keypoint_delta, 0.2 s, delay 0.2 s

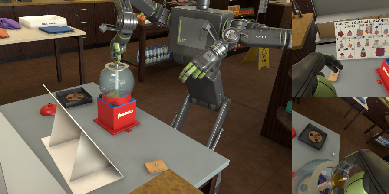R -119 382 1197, 1 100 0, -41 1 91, 21, tips 14 28 124, 24 63 125, 7 64 125, -10 43 56, -22 42 51. L 193 380 1033, -40 86 31, 60 -1 80, 70, tips 15 -5 125, 24 -89 125, 6 -89 125, -10 -41 66, -21 -39 60. Base. Camera 722, 2 43 90, 100 -5 0

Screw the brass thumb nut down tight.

R498500501498499512507499488t500502500i499499500m500500500r500500500l500500500 L499500500497500497503500504t500500500i500501500m500500500r500500500l499500500 B500500500
